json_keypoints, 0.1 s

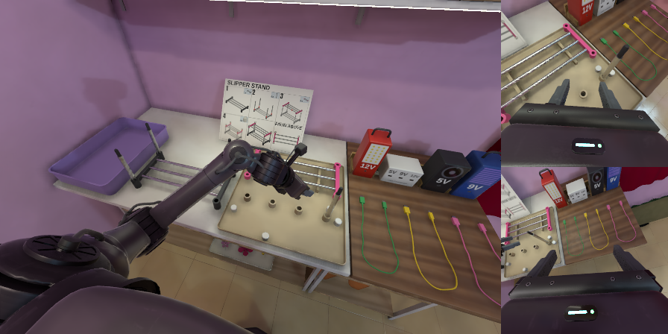R 411 -347 344, 67 11 -73, 0 -99 -15, 110. L 566 67 162, 57 -40 -72, -58 -82 0, 56. Base. Head 26 45. Camera 127 35 664, 63 31 -71, 44 -90 0
{"right": {"points": [330.3, -360.1, 431.8, 410.9, -282.5, 353.6, 410.8, -411.0, 334.0]}, "left": {"points": [498.1, 115.0, 248.7, 544.4, 36.1, 162.2, 588.4, 98.6, 162.4]}, "base": [0.0, 0.0, 0.000], "head": [0.459, 0.792]}

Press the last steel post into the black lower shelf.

{"right": {"points": [330.3, -360.5, 431.8, 410.9, -282.9, 353.6, 410.8, -411.5, 334.1]}, "left": {"points": [499.4, 71.9, 246.3, 538.2, -10.8, 159.6, 587.7, 47.5, 159.9]}}
